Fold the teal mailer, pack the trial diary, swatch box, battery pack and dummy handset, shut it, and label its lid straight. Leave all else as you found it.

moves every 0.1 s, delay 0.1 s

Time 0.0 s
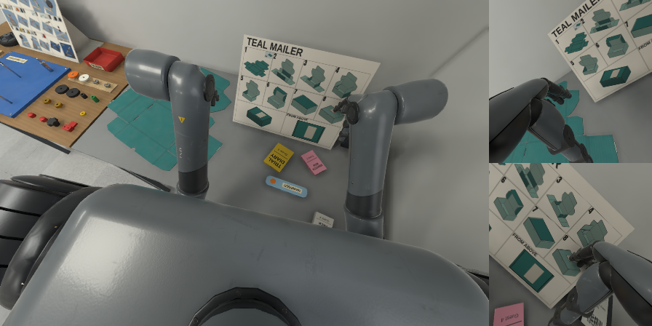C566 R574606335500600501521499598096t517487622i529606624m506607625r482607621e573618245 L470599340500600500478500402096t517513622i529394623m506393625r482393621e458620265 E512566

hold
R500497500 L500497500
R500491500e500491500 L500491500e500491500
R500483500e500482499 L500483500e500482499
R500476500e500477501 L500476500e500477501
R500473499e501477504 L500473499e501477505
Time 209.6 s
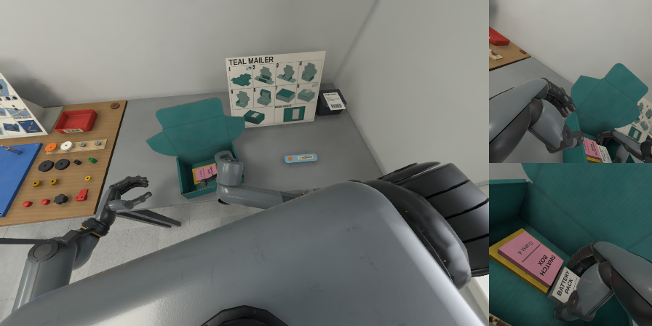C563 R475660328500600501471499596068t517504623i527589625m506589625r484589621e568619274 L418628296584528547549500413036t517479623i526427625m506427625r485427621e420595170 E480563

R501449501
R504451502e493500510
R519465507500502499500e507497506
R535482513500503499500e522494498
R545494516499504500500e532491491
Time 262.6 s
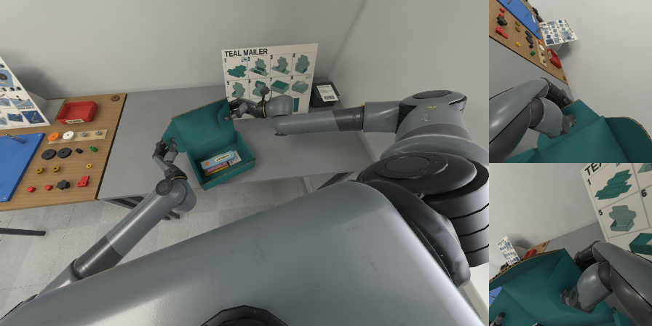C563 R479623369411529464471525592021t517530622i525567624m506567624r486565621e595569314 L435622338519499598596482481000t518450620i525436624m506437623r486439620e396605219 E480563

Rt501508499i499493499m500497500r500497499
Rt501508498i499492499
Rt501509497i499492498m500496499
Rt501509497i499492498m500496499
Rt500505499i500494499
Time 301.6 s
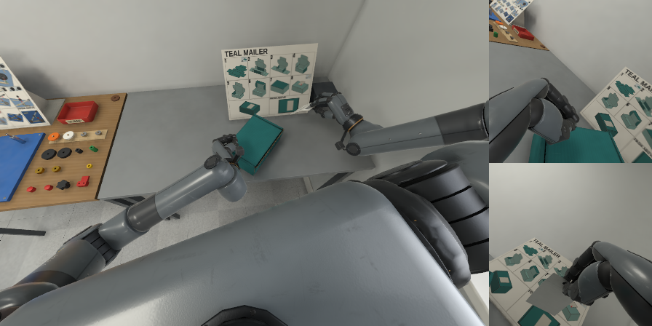C563 R564617374454558567468418548000t516539623i524551624m506554624r486543557e613535289 L489625341546541578588489454000t516456620i524451624m506452623r487453619e410609252 E480563

R456500486500490501500
R455500486500490501500
R455500486500490500500
R456499486500490500500
R456499486500491500500
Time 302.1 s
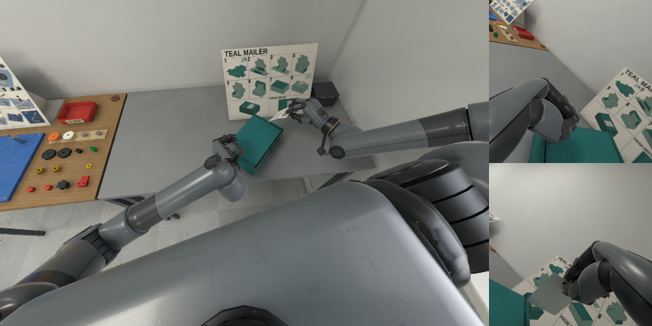C563 R539617367442557558460418541000t516539623i524551624m506554624r486543557e614539291 L489625341546541578588489454000t516456620i524451624m506452623r487453619e410609252 E480563

R455500487500491500500
R456501487500490500500
R460503488500491500500e496518510
R473509494500494500500
R486513499
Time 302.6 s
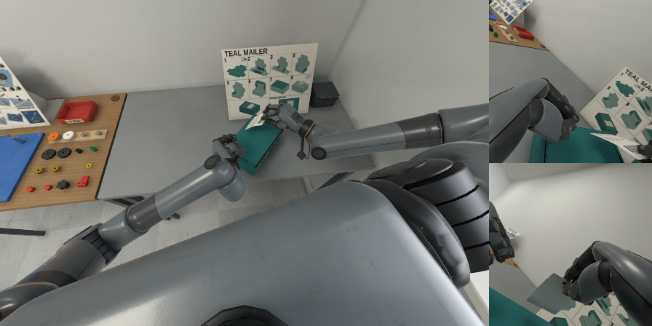C563 R516618360434557548454418533000t516539623i524551624m506554624r486543557e613547295 L489625341546541578588489454000t516456620i524451624m506452623r487453619e410609252 E480563

R495510501
hold
hold
hold
R500504499498501501500
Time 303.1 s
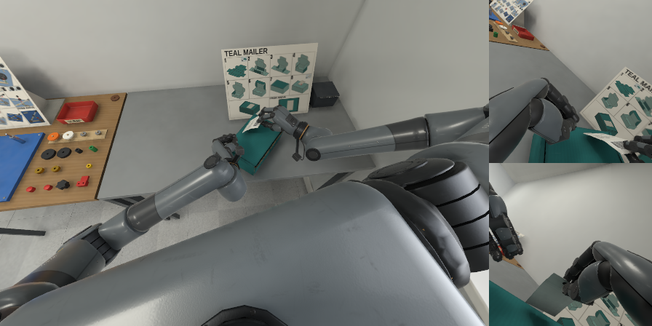C563 R514621360433557547453418533000t516539623i524551624m506554624r486543557e612552296 L489625341546541578588489454000t516456620i524451624m506452623r487453619e409609253 E480563

R501509498497503502500
R502511497498503502500
R504510496499502501500
R505509496
R506509495
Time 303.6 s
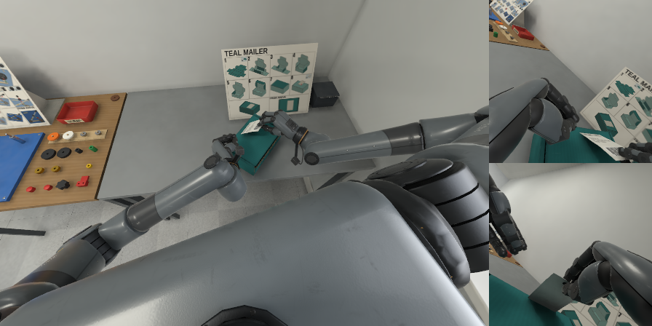C563 R515626359433557548456418537000t516539623i524551624m506554624r486543557e612555296 L489625341546541578588489454000t516456620i524451624m506452623r487453619e410609252 E480563

R506509495
R506509496
R505509496
R505510497
R505510497
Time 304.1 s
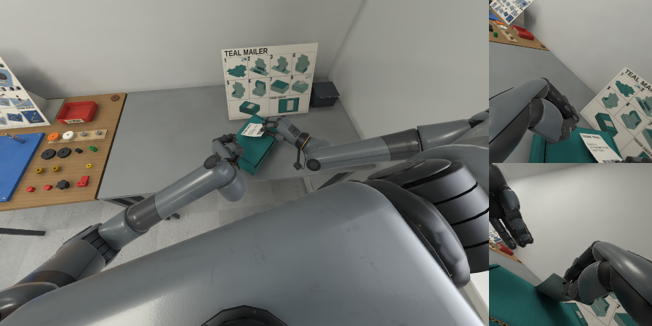C563 R518631357434557548456418537000t516539623i524551624m506554624r486543557e612557295 L489625341546541578588489454000t516456620i524451624m506452623r487453619e409609252 E480563

R504510497
R504510497
R503511497
R503511497
R502510498
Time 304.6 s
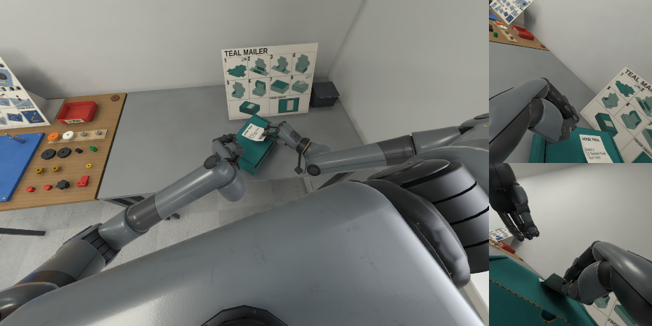C563 R520637355434557548456418537000t516539623i524551624m506554624r486543557e612561295 L489625341546541578588489454000t516456620i524451624m506452623r487453619e410609252 E480563

R502506499
hold
hold
L508503512500499500500
L515507523
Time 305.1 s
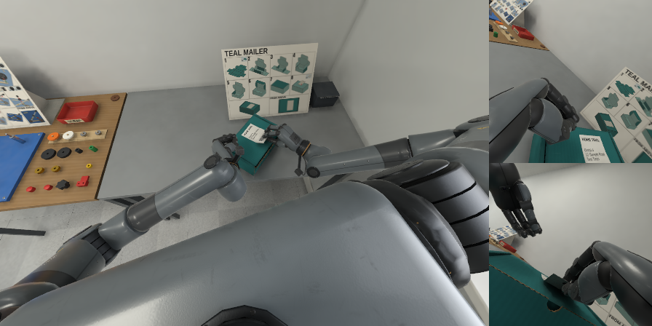C563 R521639355434557548456418537000t516539623i524551624m506554624r486543557e612563295 L489625342546542578588489454000t516456620i524451624m506452623r487453619e410609253 E480563

L518508528
L518508529
L518507528e528503511
L518507527e530504508
L518509526
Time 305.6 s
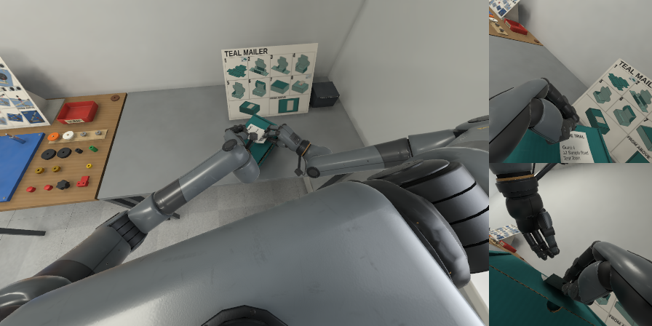C563 R521639355434557548456418537000t516539623i524551624m506554624r486543557e612563294 L499629357546541579588489454000t516456620i524451624m506452623r487453619e423611260 E480563

L517509526
L513511522
L509513514
L505512507
L501509502
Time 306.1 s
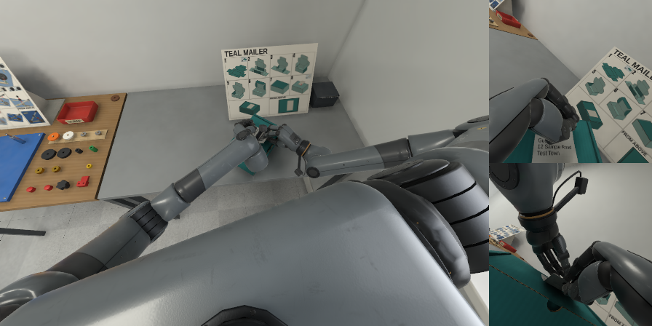C563 R521639355434557548456418537000t516539623i524551624m506554624r486543557e611563294 L507636368546541579588489454000t516456620i524451624m506452623r487453619e435610266 E480563

L499508500
L500508500
hold
L500507499
hold
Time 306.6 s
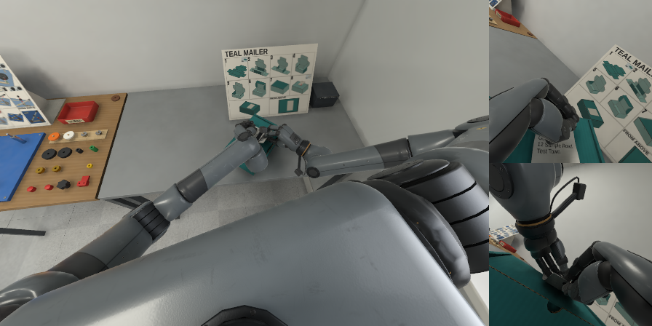C563 R521639355434557548456418537000t516539623i524551624m506553624r486543557e612563295 L507637369546541579588490454000t516456620i524451624m506452623r487454618e436610267 E480563

hold
Rt501504499i500497499m500499500
R500500501t501500500i500499500m500499500
R500499501t500499500i500501500m500501500
Rt500498500i500502500m500502500
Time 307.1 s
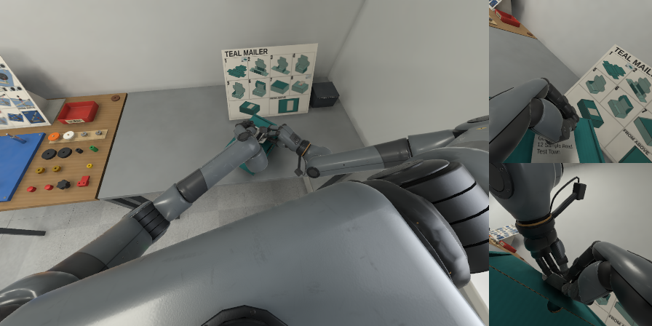C563 R521639355434557548456418537000t516539623i524552625m506554624r486543557e612563295 L507637369546541579588490454000t516456620i524451624m506452623r487454618e436610266 E480563

R500499501t500498500i500503500m500503500
R500499501t500497500i500503500m500503500
R500499501t500491500i501510500m500508500r500499504
R501499500t501490500r500499505
R504499498t501491500m500505501r500499505
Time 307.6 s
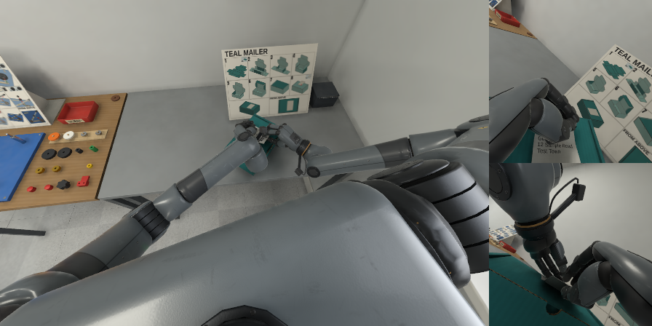C563 R521638355434557548456418537011t516532623i525559624m506560624r487542559e612562295 L507637369546541579588490454000t516456620i524451624m506452623r487454618e436610266 E480563

R509499495t501494500m500502501r500499505
R512499493i500501500r500499504 L500506499499499500500
R513500492r500499504
R513500492t500499500 L497505501
R513500492t499500500
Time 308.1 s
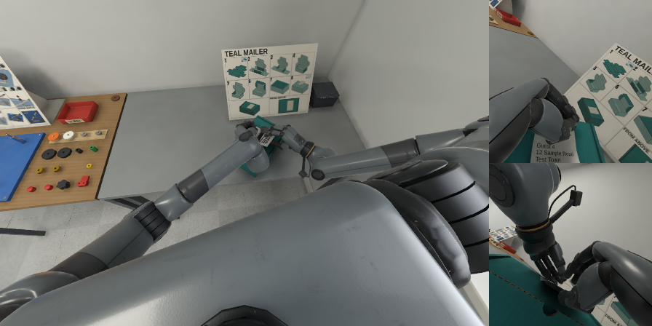C563 R525638352433557548457418537022t518525624i525564625m506564625r487541566e613560293 L508638368546542579588489454000t516456620i524451624m506452623r488460615e437610266 E480563

R514499492t499501500
R513498493t499504500
R520495493t500504500
R528491491
R533489490
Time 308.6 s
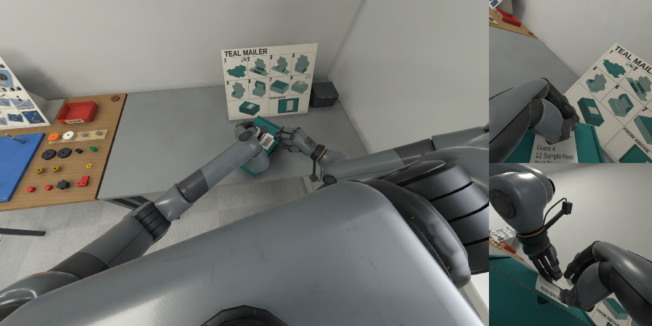C563 R534636347434557548456418537019t517529624i525564625m506564625r487540567e614554291 L508638368545542579588489455000t516456620i524451624m506452623r488459616e437610266 E480563

R534488490
R534488491
R530489492
R518493496
R506498499
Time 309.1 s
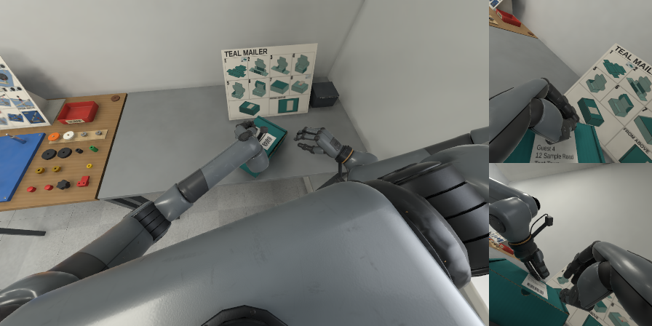C563 R551629342434557548456418537018t517529624i525564625m506564625r487540567e615541288 L507638368545542579588489455000t516456620i524451624m506452623r488459616e436610267 E480563

hold
hold
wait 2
R499501502
R499502503
hold
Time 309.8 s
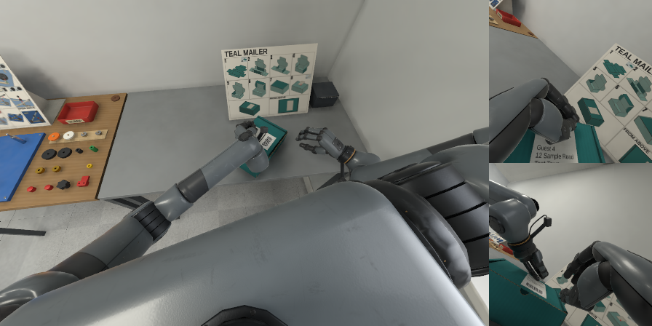C563 R552629342433557548456418537018t517529624i525564625m506564625r487540567e615540288 L507638368545542579588489455000t516456620i524451624m506452623r488459616e436610266 E480563

hold
hold
L497499501
L499493500
L507492495500501500500
L517494489501502500500e504499501
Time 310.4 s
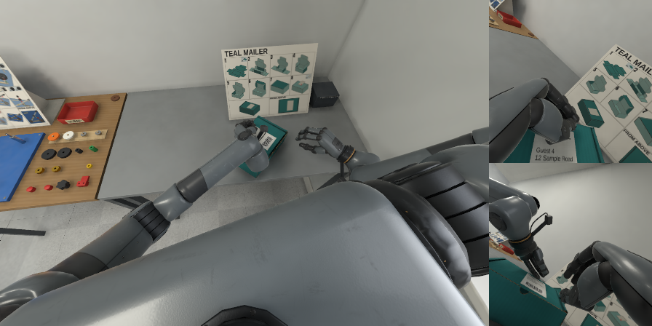C563 R552629342434557548456418537018t517529624i525564625m506564625r487540567e615541287 L508636367545542579589489455000t516456620i524451624m506452623r487454618e436610266 E480563

L522497485501502500500
L522498485500502500500
L516504488500502500500
L509507493
L504510497
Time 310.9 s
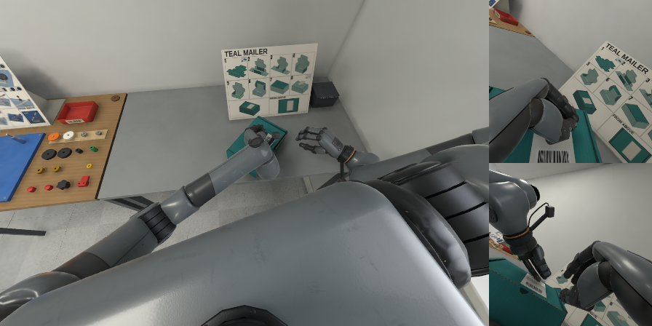C563 R552630342433557548456418537018t517529624i525564625m506564625r487540567e615541287 L517636361548542577587490451000t516456620i524451624m506452623r487453619e440611265 E480563

L501509499
L499501500
R500500500 L501496499499500500500
L506493496
L512493491e503496507
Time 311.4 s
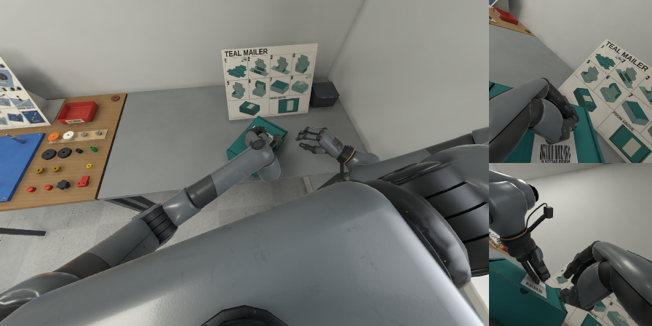C563 R552629342433557548456418537018t517529624i525564625m506564625r487540567e615541287 L518636360548542577587490451000t516456620i524451624m506452623r487453619e441611265 E480563

L517496487e504492512
L518499487e506491512
L512504491e505493509
L505508496e502495507
L501509499e500496506
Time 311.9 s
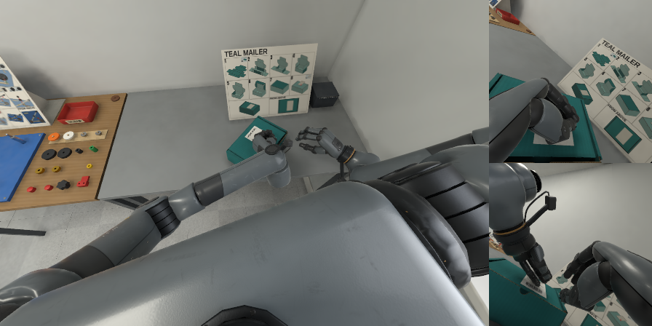C563 R552630342433557548456418537018t517529624i525564625m506564625r487540567e615541287 L525637354548542577587490451000t516456620i524451624m506452623r487453619e443608269 E480563

L500509500e500496505
L499506500
hold
hold
Rt500497500i500503500m500503500 L497489497t505479490i499517491m500506496r500498501
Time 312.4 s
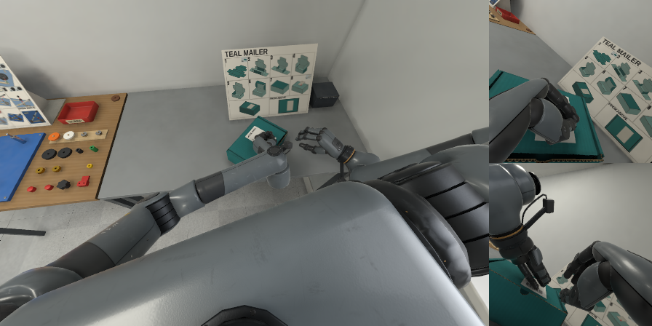C563 R552629342434557548456418537018t517529624i525564625m506564625r487540567e615541288 L526638355548541577587490451000t516456620i524451624m506452623r488454618e444606272 E480563

R501499501t500492500i501509500m500509500 L493475494t503493499i500502499m500493501r499489504e489503496
R504496500t500487500i501513500m500514500 L485471489501499500500t501522506i503472504m500468504r497468506e484508489
R507493499t500484500i502516500m500516500 L475478484501497501500t501544504i504453501m500456502r496451502
R509492499t500482500i502517500m500517500 L470484481501496501500t500544502i504460500m500459499
R510492500t500482500i502517500m500517500 L468486480502496502500t500531498i502475497
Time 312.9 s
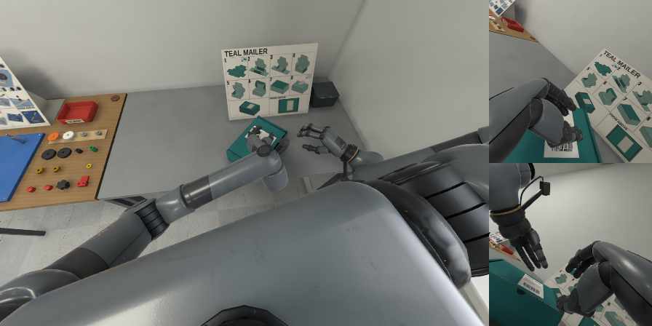C563 R554627342433557548456418537049t517514624i527580625m506580625r487540567e615539287 L518627349546542578588491453053t517485626i527415627m506415627r484414624e436609268 E480563

R511492501i501512500 L468489480502496502500r499492498
R510492500 L468489481501495502500
R510492500 L469489480501495502500e479506479
R511492500 L468488479501496502500e482511468
R511492500 L468489479502496501500e483511464
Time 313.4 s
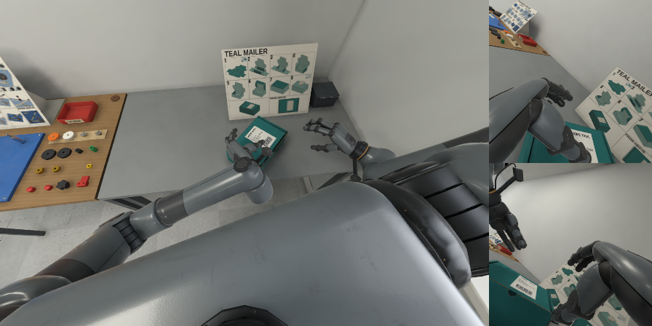C563 R560623342433557548456418537079t517499624i528595625m506594625r487540567e614534286 L500621338538542582591495460090t516507623i528400625m506400625r483400621e423611260 E480563

R510492500 L468489480502495502500
R510491500 L468488480502495502500
R510492501 L468489481501496502500
R510492501 L468489481501496502500
R510492500 L470490481501496502500
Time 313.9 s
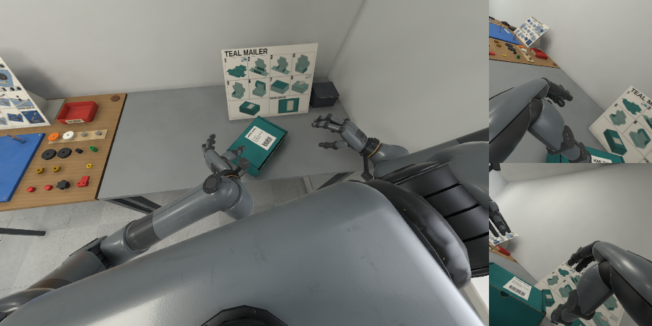C563 R566619342434557548456418537079t517499624i528595625m506594625r487540567e613529286 L482615327531541586594499467090t516507623i528400625m506400625r483400621e412612246 E480563

R506495500 L482493488501497501500e486494492
hold
hold
hold
hold
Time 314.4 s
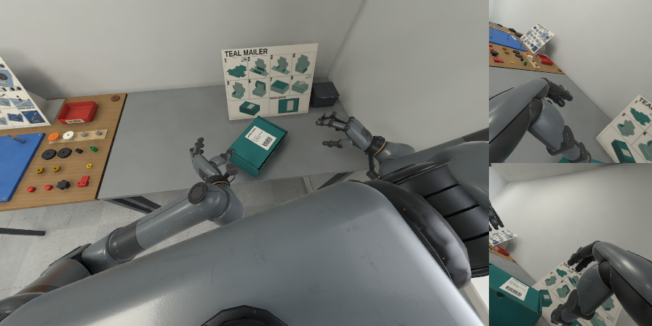C563 R568617342433557548456418537079t517499624i528595625m506594625r487540567e612527285 L476612323527541587595500470090t516507623i528400625m506400625r483400621e405610241 E480563

hold
R500499498 L499500499
R500499498
hold
hold
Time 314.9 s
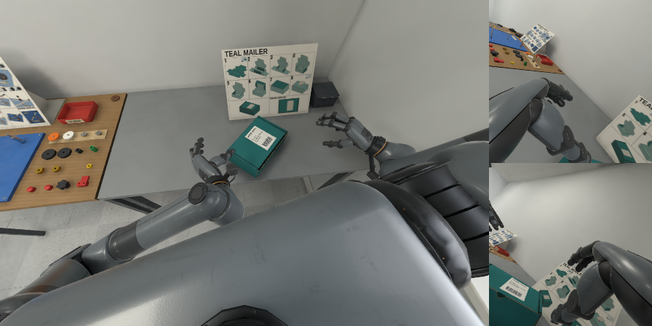C563 R568617342433557548456418537079t517499624i528595625m506594625r487540567e612527285 L476613323527541587595500470090t516507623i528400625m506400625r483400621e405610241 E480563

hold
hold
hold
hold
hold
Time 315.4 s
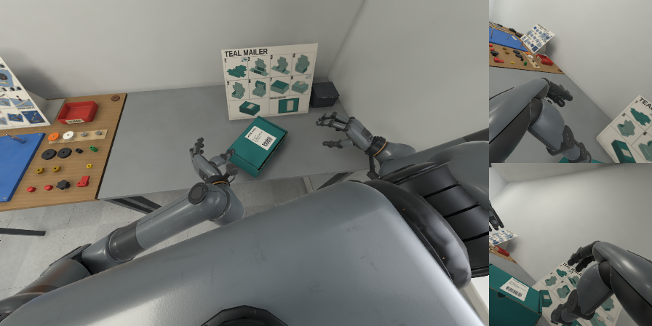C563 R568617342433557548456418537079t517499624i528595625m506594625r487540567e612527285 L476613323527541587595500470090t516507623i528400625m506400625r483400621e405610241 E480563

hold
hold
hold
hold
hold
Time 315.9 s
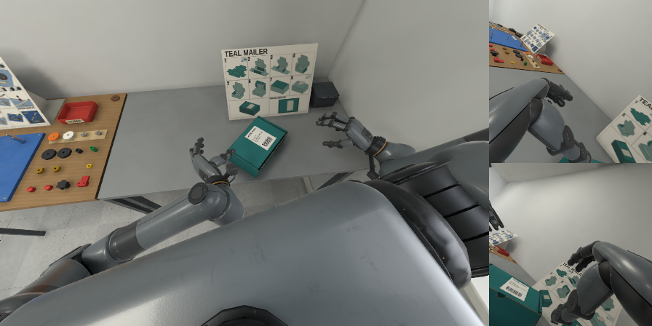C563 R568617342433557548456418537079t517499624i528595625m506594625r487540567e612527285 L476613323527541587595500470090t516507623i528400625m506400625r483400621e405610241 E480563

done
